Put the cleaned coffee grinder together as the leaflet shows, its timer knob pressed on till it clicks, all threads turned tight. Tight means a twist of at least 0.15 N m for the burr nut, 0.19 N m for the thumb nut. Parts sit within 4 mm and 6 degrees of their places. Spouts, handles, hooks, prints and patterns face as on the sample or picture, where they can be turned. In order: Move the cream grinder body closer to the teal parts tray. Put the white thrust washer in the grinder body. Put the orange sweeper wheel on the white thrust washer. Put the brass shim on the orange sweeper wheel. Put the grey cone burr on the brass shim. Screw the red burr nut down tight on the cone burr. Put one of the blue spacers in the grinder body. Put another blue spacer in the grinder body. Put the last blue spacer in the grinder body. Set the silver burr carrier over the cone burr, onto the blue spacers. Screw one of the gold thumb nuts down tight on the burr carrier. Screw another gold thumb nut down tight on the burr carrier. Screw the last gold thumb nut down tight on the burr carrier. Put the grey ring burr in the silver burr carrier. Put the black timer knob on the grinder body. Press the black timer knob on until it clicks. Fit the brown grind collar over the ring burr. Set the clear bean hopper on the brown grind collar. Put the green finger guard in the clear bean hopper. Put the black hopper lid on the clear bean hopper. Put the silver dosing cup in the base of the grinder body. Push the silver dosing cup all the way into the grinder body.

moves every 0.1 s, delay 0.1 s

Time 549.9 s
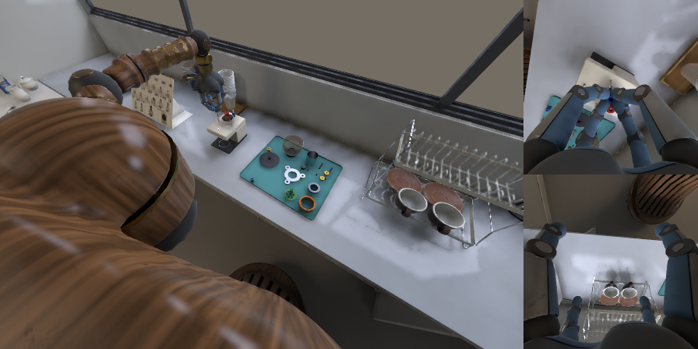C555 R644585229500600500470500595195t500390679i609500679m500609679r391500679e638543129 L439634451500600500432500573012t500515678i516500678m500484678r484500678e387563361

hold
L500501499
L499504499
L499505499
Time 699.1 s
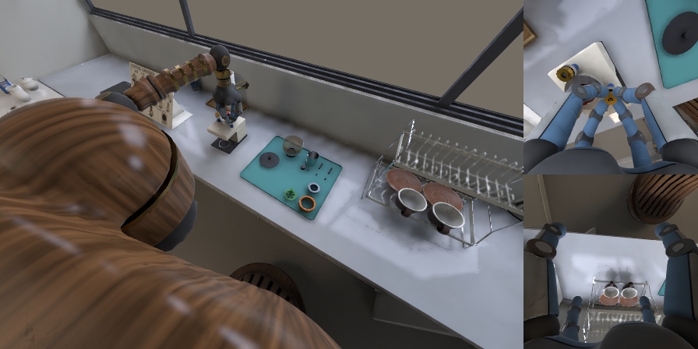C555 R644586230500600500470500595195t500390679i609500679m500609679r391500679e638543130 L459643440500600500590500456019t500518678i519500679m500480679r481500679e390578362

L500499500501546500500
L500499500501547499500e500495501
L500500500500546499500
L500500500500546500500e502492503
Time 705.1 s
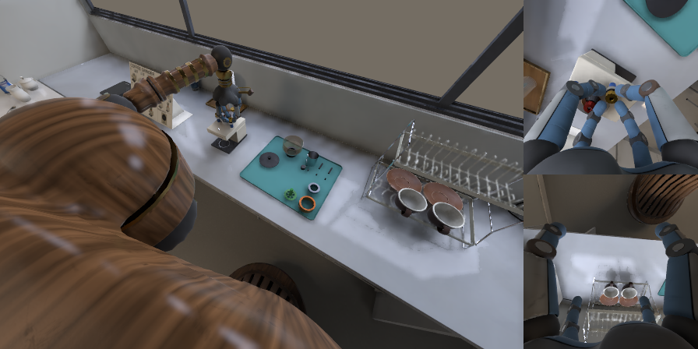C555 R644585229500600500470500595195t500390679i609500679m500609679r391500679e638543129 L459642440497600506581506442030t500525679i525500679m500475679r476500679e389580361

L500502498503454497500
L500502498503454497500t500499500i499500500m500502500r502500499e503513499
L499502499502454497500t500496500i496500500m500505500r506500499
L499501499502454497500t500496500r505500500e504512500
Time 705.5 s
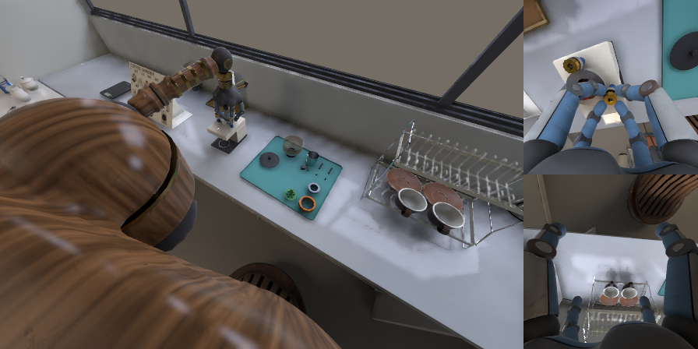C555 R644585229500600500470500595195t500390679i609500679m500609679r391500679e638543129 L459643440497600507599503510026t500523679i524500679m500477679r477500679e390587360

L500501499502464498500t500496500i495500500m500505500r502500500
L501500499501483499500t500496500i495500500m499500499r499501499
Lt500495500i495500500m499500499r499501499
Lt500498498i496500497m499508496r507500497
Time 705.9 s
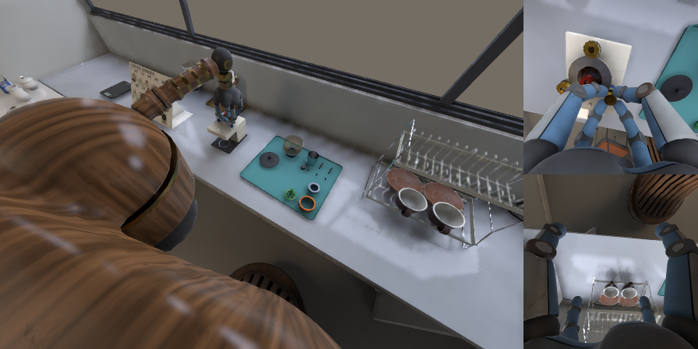C555 R644585230500600500470500595195t500390679i609500679m500609679r391500679e638543129 L459643440496600507591500542022t500519679i520499680m501477679r478500679e391589360

Lt500494496i490500494m499516493r514500495
L499499498500512501500t500492494i485501491m500520490r517500492
L500499499499531502500i486501492m500518491r514499493e499490502
L500499499499544503500i486500492
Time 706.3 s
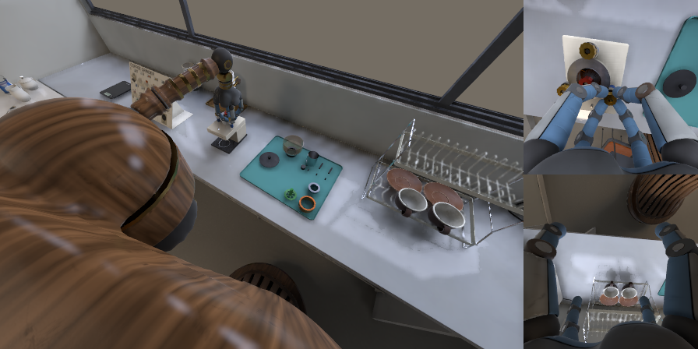C555 R644585229500600500470500595195t500390679i609500679m500609679r391500679e638543129 L459643440496600507598502521019t500518678i519500678m501480679r481501678e391587360

L500499499499547504500t500491496i485500492m499518491r515499492e497484502
L500499499498547504500t500490494i483499490m500520489r517499490
L500499499498547503500m500521488r518499490
L500499499498546503500r518498490e498488501
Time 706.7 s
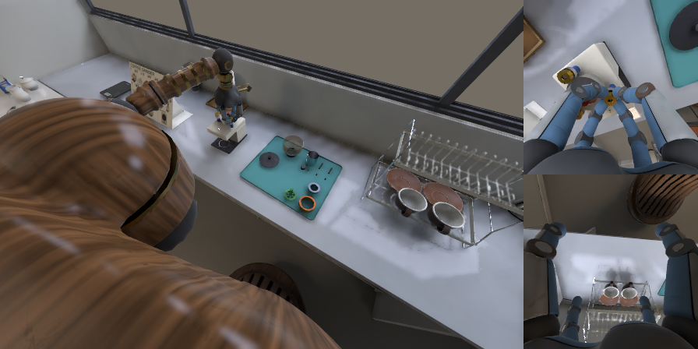C555 R644585230500600500470500595195t500390679i609500679m500609679r391500679e638543129 L459643439496600507586507450019t500518677i519500678m501480679r481501678e389582360

L499498499499546503500t500490495
L499498499498547503500
L499499499498546503500e500489502
L500499499499546503500
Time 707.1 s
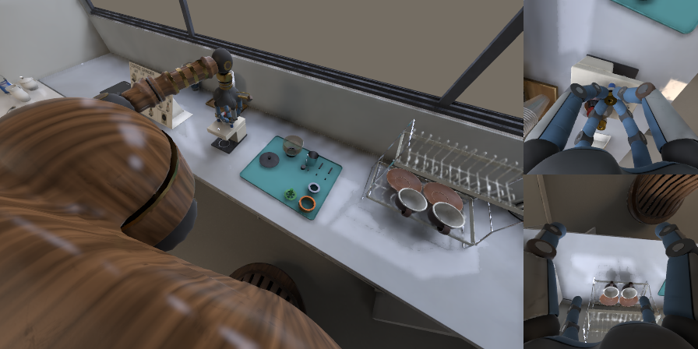C555 R644585230500600500470500595195t500390679i609500679m500609679r391500679e638543129 L459643439496600507532508406019t500518678i518500677m501480679r480501678e388577360

L500498499499546504500
L499499500498546504500i484500491m501521488r519498489e502491503
L499499500498547504500
L499498500498547503500e501491502
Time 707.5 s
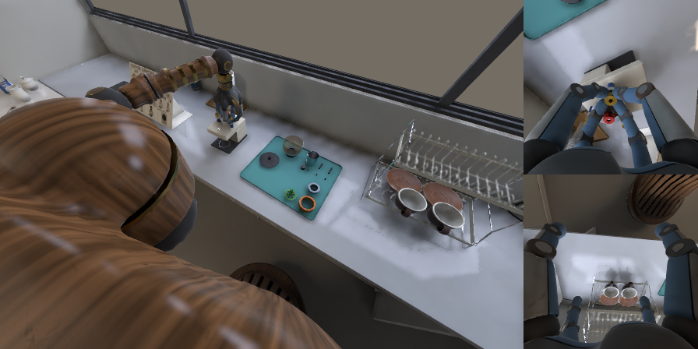C555 R644585230500600500470500595195t500390679i609500679m500609679r391500679e638543129 L459644439496600507462505408019t500519678i518500677m501480679r480501679e388574361

L499499500498546503500
L499499500499546504500e501491502
L499498499499546504500
L499498500499546503500i484498492m500519489r519497489e500491501
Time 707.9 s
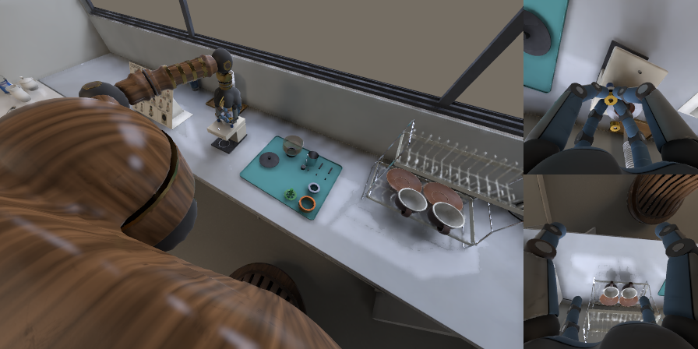C555 R644585230500600500470500595195t500390679i609500679m500609679r391500679e638543129 L459643439496600507410499456019t500519678i518501677m501481679r480501679e387570361

L499499500499546503500
L500499500499547504500
L500499500499547504500e502493502
L500499500499546504500
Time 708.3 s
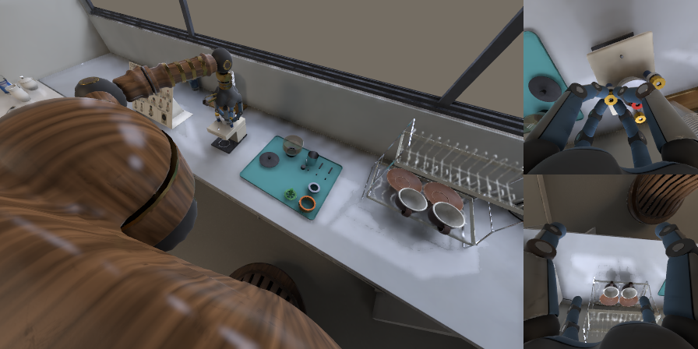C555 R644585230500600500470500595195t500390679i609500679m500609679r391500679e638543129 L459643439496600507404495526019t500519678i519501678m502481678r481500678e387566361

L500499500499546504500
L499499500498546503500e501494501
L499499500498546503500
L500499500499546504500e501493501
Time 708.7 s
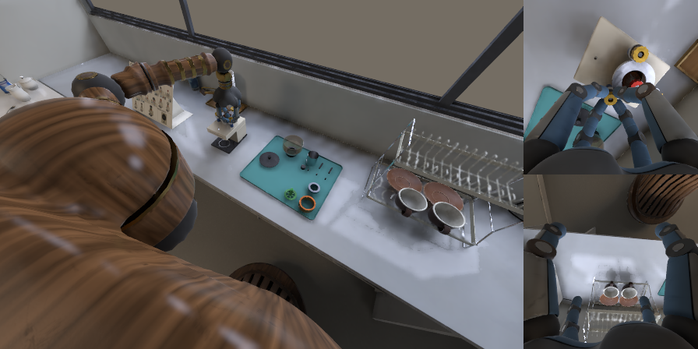C555 R644585230500600500470500595195t500390679i609500679m500609679r391500679e638543129 L459643440496600506444493583019t500519678i519501678m502481679r481500678e388564361

L500499500499547503500
L500499500499547503500t501489494i483497490m498519490r519499489e501496500
L500499500499546503500t501490494i484497491m498517491r517499490
L500499499499546503500t500496498i493499496m499508496r508500496
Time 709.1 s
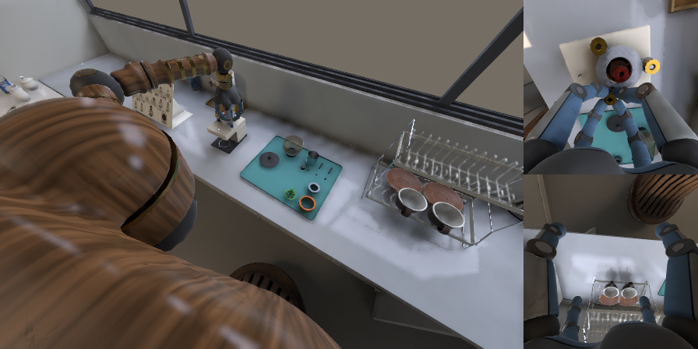C555 R644586230500600500470500595195t500390679i609500679m500609679r391500679e638544129 L459645440496600507513494599019t500518678i519500678m502480679r481500678e388564362

L500499499499546503500t500501500i500501500m501501500r499500500e500495501
L500499499500537503500t500501500i501501500m501500500
L500499499500519501500t500502500i502501500m501499500r499500500
L499499500500505500500t500502500i502500500m500499499r498500500
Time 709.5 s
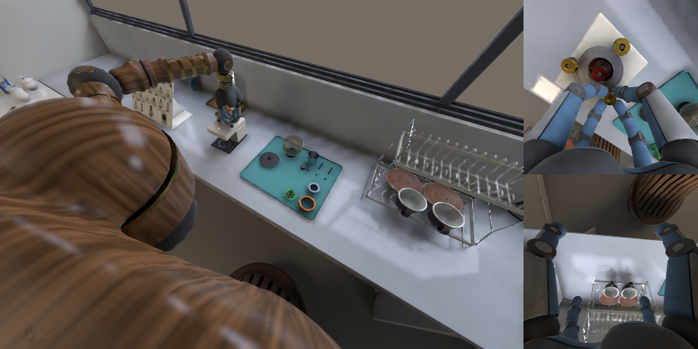C555 R644585230500600500470500595195t500390679i609500679m500609679r391500679e638543129 L459643440496600507561497579023t500520678i522500679m503478680r479500679e388561362

Lt500503500i502500500m500498499r497500500
Li502500500
L500499499501491499500m501499499
L500497498501472498500
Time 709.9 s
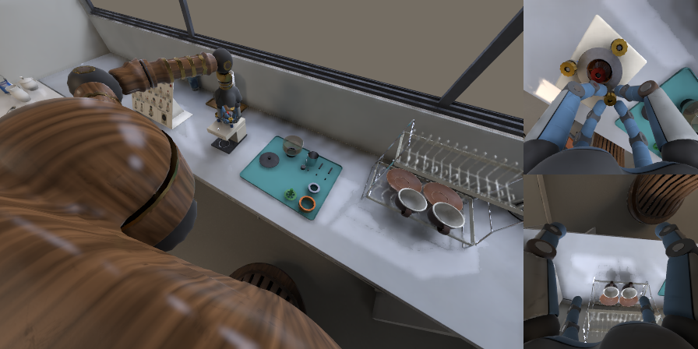C555 R644585229500600500470500595195t500390679i609500679m500609679r391500679e638543129 L459643440496600508557496582028t500523678i524501679m503476679r477500679e388561361

L499496498501458497500e501501501
L499496498502454497500m499500500e501498501
L499496498502454497500t500501500m498499500r499500500e501500501
L500497499502454496500e501503501
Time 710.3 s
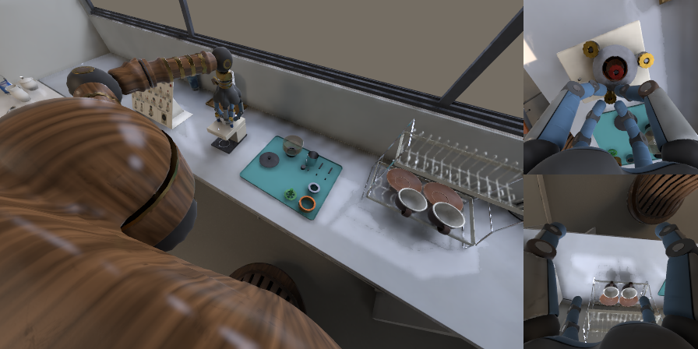C555 R644585229500600500470500595195t500390679i609500679m500609679r391500679e638543129 L459642440496600507493492599028t500524678i524501679m502476678r476500679e388561361

L500498499502454496500m498499500
L500499499502454497500
L500499499502453497500e503506502
L500499499502453496500e502503502
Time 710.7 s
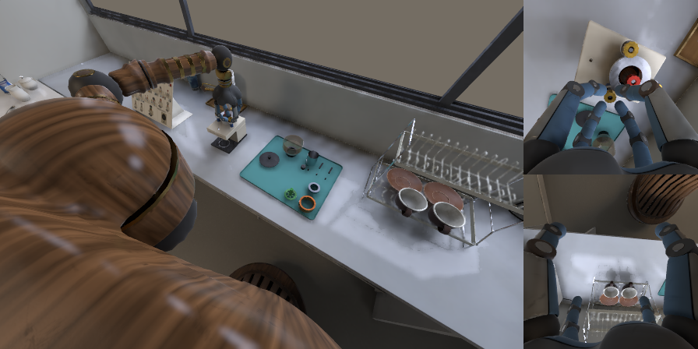C555 R644586229500600500470500595195t500390679i609500679m500609679r391500679e638543129 L459642440496600508428492569030t500524678i524501679m500475678r476500679e387565361

L499500499502454496500
L499500498501454497500e503506502
L500497499501454497500
L500500499502454496500e502506501
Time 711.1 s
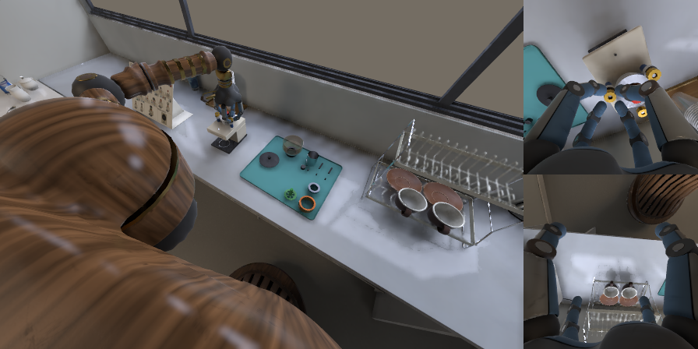C555 R644586229500600500470500595195t500390679i609500679m500609679r391500679e638544129 L459643439496600507400496505030t500524678i524501679m500475678r476500679e388567361

L500501499502454496500
L500498499502454497500e501504501
L499499499502454497500
L499498499502454497500e502506501
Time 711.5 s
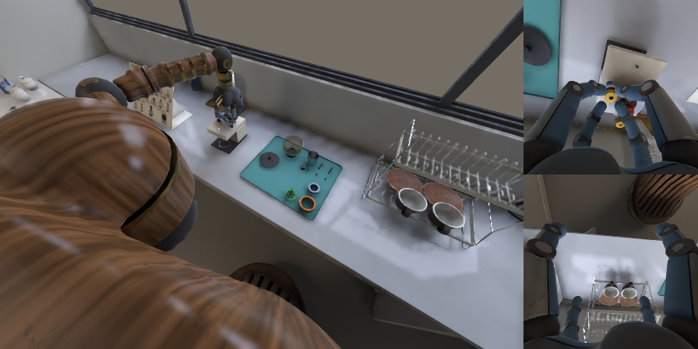C555 R644584229500600500470500595195t500390679i609500679m500609679r391500679e638542129 L459641440496600508421501438030t500524678i524501679m500475678r476500679e387568361

L500498499502454496500
L500500499502454496500e502506501
L499500499502453496500
L500499499502453497500
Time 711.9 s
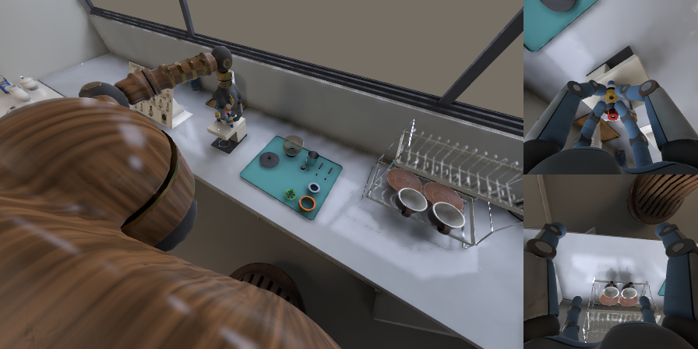C555 R644585229500600500470500595195t500390679i609500679m500609679r391500679e638543129 L459641440496600508482507402030t500524678i524501679m500475678r476500679e387571361

L500500499502454497500e503508501
L500499499502454496500
L499499498502454496500e501506500
L499500498502454496500
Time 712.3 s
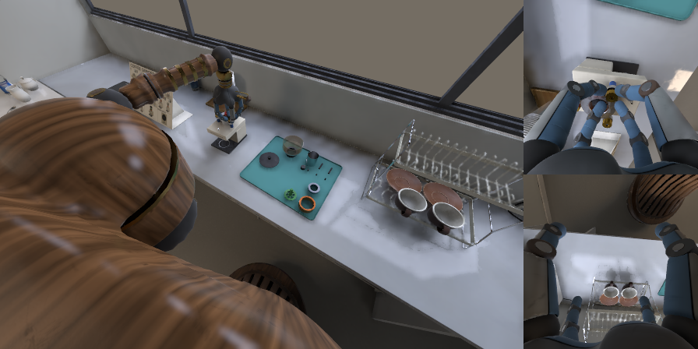C555 R644585229500600500470500595195t500390679i609500679m500609679r391500679e638543129 L459642439496600507551508415030t500524678i524501679m500475678r476500679e388575360

L500500499502454497500
L500501499502454497500e504510501
L500502499502454496500
L499502499502454496500e503511500
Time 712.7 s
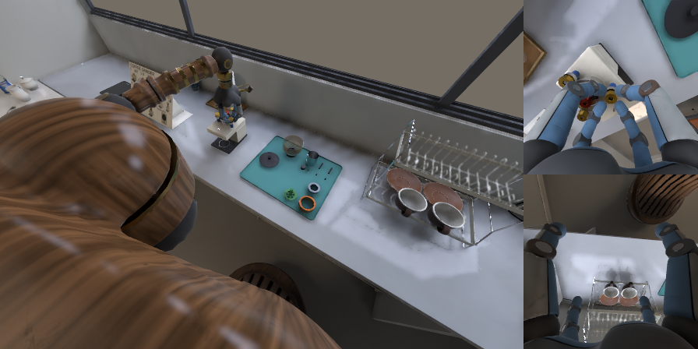C555 R644585229500600500470500595195t500390679i609500679m500609679r391500679e638543129 L459642440496600507595506469030t500524678i524501679m500475678r476500679e389581360

L499502499502454497500t500496500i495499500m500504500r504500500
L500501499502454497500e504512500
L500501499502460497500t500496500i495500500r505500500
L499500499501477498500t500496501i494500500m500504501r501500500
